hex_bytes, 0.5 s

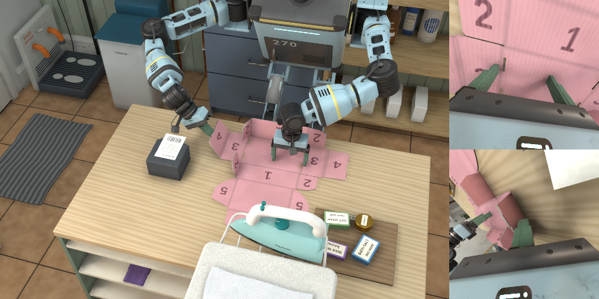R -91 1317 1304, 62 77 -18, -66 63 41, 0. L 176 1349 1207, 0 100 0, -96 0 27, 100. Base. Camera 1363, -3 73 68, 100 4 0

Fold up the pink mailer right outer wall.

7CF70E8BB7DF80884CFFF800800800800800800181800800800
